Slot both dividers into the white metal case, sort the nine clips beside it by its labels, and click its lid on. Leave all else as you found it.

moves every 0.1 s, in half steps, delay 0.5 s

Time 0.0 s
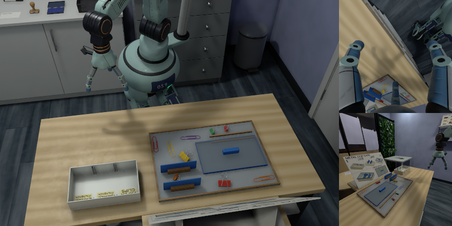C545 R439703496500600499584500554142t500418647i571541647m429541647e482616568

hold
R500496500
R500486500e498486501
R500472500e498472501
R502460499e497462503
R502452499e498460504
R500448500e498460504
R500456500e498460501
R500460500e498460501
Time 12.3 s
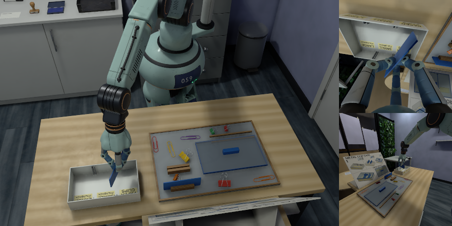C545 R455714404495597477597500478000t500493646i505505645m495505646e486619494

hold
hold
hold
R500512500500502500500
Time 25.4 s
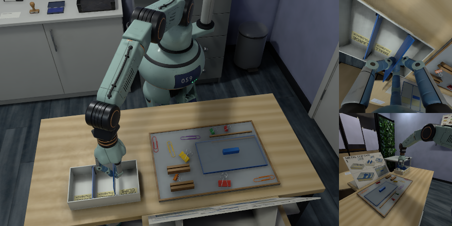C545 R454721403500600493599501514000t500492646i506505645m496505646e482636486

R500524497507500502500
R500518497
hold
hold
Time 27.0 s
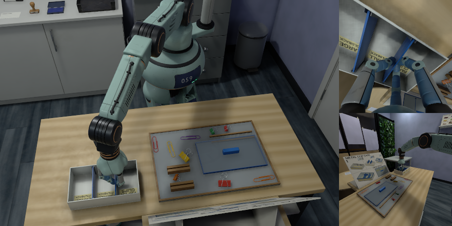C545 R454732402499600498599501514000t500492646i506505645m496505646e482648483

Rt500491501m488504501
Rt500498501m495501501
hold
Ri501500500
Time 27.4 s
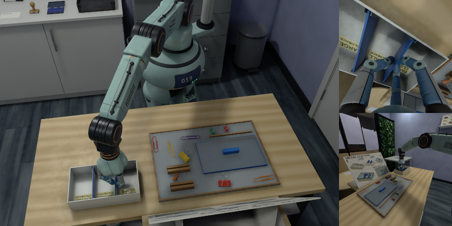C545 R454733402499600499599501514005t500489646i508507645m493507646e482648483

R500498500
hold
hold
hold
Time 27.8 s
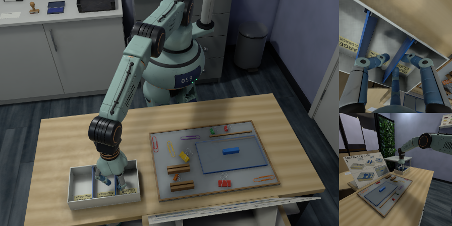C545 R454733402499600499599501514030t500477647i519512646m480512646e482648483

R505464503500504500500
R516432510500508500500
R547438526500514500500
R575464540502520499500
R592482547502522499500
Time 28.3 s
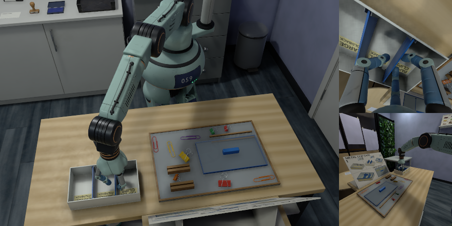C545 R454732402499600498599501514029t500477647i519512646m480511646e482647483

R595494550502522499500
R597500550502522499500
R597502550503522500500t500498500i502501500m498501500
R595504550503522500500
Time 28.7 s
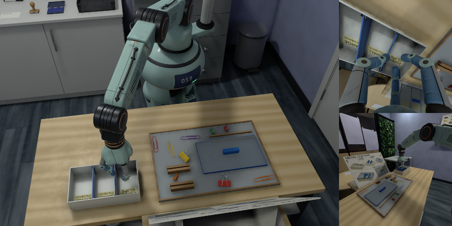C545 R461722406499600498600501505029t500477647i519512646m480511646e485636486

R596506549502522499500
R595510547502522499500
R593512549502522499500
R588514545502520499500
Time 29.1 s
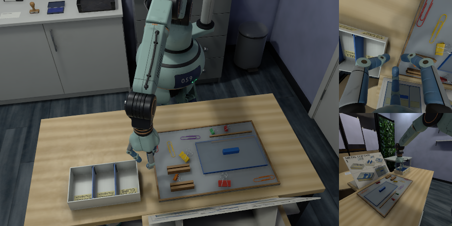C545 R482721417500600499599500489029t500477647i519512646m480511646e496618492

R574512539502518499500
R543508521
R514502507
R500500500
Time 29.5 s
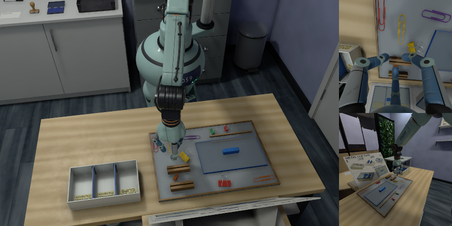C545 R503722427499600499596500472033t500475647i521513646m479512646e507610498

hold
R500502500500502500500
R499514498500508500500
R499528498500510500500
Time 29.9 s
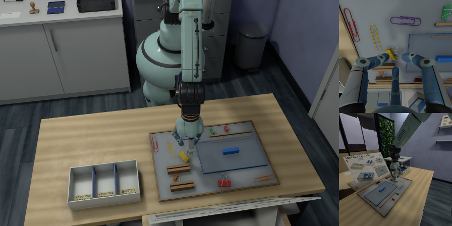C545 R516725434500600500593500462033t500475647i521513646m478512646e515606501

R499536498500508500500
R500532500
R500518500
R500506500
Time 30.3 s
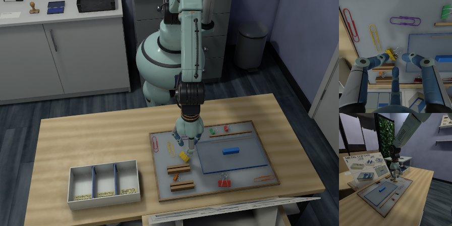C545 R516725434500600500592500461033t500475647i521513646m478512646e515606501

hold
Rt500506500i496497500m504498500
hold
Rt500506500m504498500
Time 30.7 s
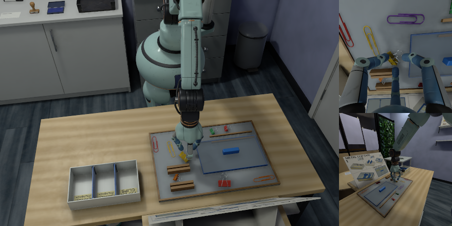C545 R516732434500600500590500457033t500475647i521513646m478512646e515610498

Rt500506500i496498500m504497500
Rt500505500i496498500m504497500
Rt500506500i496498500m504497500
Rt500506500i496498500m505498500
Rt500506500i496498500m505498500
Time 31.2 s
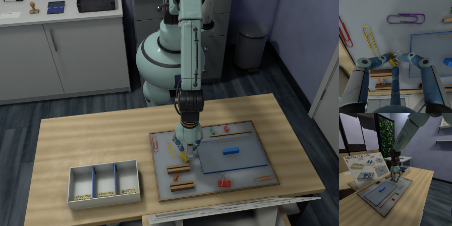C545 R516732434500600500590500457027t500479647i519511646m481511647e515610498

Rt500506500i496497500m505498500
Rt500500499i500499500m502498500
Rt500504498i495497497m504497497
Rt500507496i490494494m508495495
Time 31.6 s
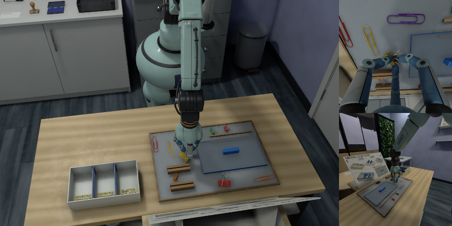C545 R516732434500600500590500457016t500486647i515509647m485508647e515610498

Rm508496495
hold
hold
R497476500500496500500t500507496i488493493m510495494
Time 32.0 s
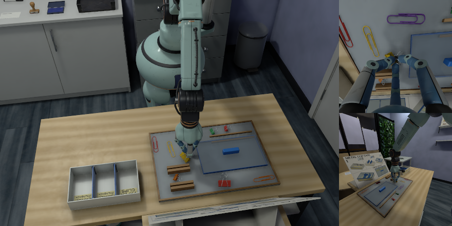C545 R516732434500600500590500457009t500490648i513508648m488507647e515610498

R493446498498492501500t500508496i487492492m511495494
R482422495498484501500t500508496m510494495
R470416490498478501500t500505497i495496497m506497497
R441434478497474503500i494496497
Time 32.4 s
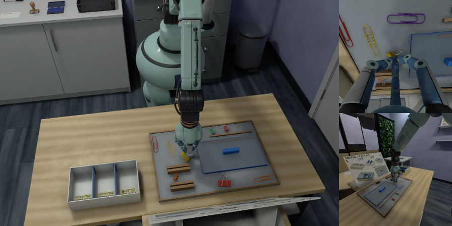C545 R515732434500600500590500457005t500493646i512507646m490505646e515610498

R417466469498474504500t500506497i492495496m507496496
R403488465498474504500t500505497i493496496m506497496
R400498465497474503500t500505498i494496497m506497497
R400500465497476503500t500506497i493495496m507496496
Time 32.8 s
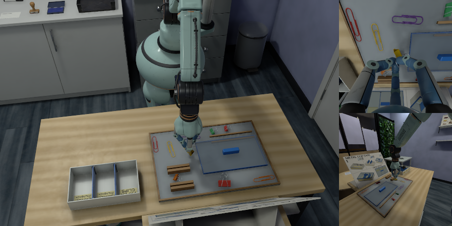C545 R514722433499600499593500463000t500494645i508505645m493504644e514605502

R403500465497478505500t500507496i491495495m508495495
R402500464497476505500t500508496i490494494m510495494
R400500465495476504500
R400502465495476504500t500507496i491494495m509495495
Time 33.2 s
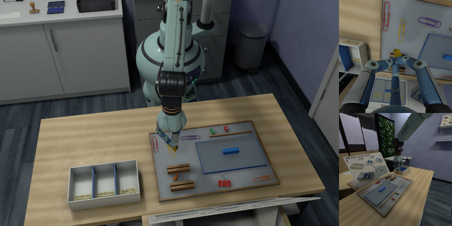C545 R497712427497600497598502482000t500494645i509505645m493504644e507604503

R400502465495476504500t500508495i490494494m510495494
R400502465495476504500
R400502465498478504500
R400504465498478504500t500508496i490493494m510494494
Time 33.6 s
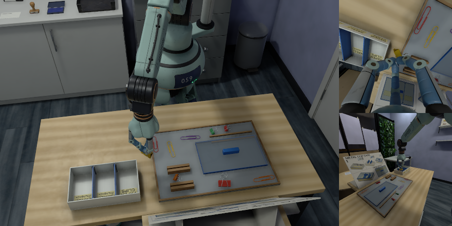C545 R475712420496600495600504500000t500494645i508505645m493504644e496610498

R402508464495476504500
R409512466495478504500
R422512472497482503500
R454508484497490503500
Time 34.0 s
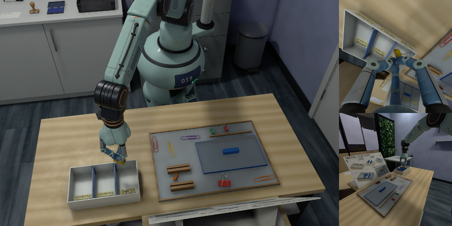C545 R453712412495599491598507518000t500495645i508505645m493504644e485619494

hold
R500498497t500507496i492495495m508496495
Rt500505498i494496497m506497497
hold
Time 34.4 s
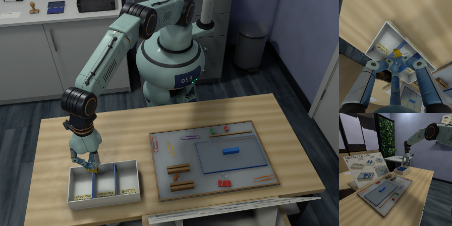C545 R432714405494599489593509535000t500494645i508505645m493504644e473637489

Rt500505497
Rt500506497i493495496
R500516500m507496496
R500550500500498500500
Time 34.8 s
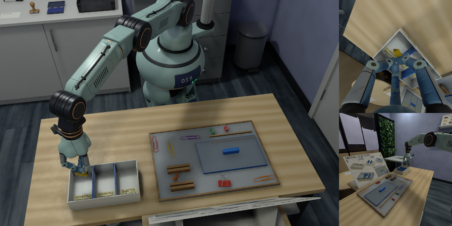C545 R427715403494599488592510539000t500494645i508505645m493504644e469645488

R500570500
R499566498
R499546498t500503498i496498498m503498498
R500520500t500500499i499500500m501500500
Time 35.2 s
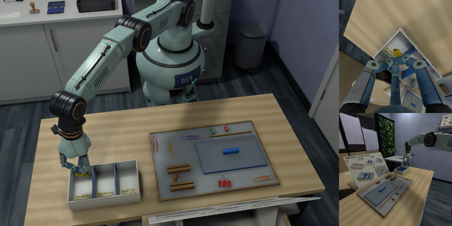C545 R427715403494599487592511539000t500494646i509505645m493504645e469645488

Rt500498500i502501500m498501500
R500500500t500496500i504502500m496502500
Rt500489500i508505500m492505500
Ri509505500m493504501
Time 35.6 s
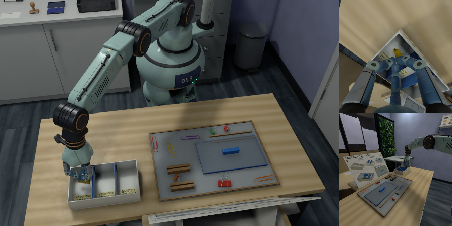C545 R426727403494599488591510539000t500494646i509505645m493504645e469650487

Rt500492501i504502501
Rm497502501
Rt500498501
hold
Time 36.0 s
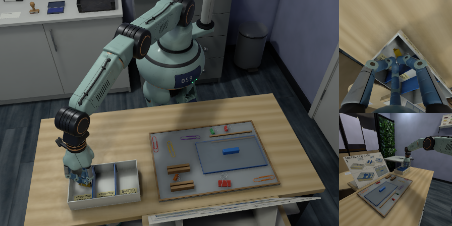C545 R426730403494599487591511539004t500492646i511506646m491505645e469651487

hold
hold
R511466501
R528438502502498499500
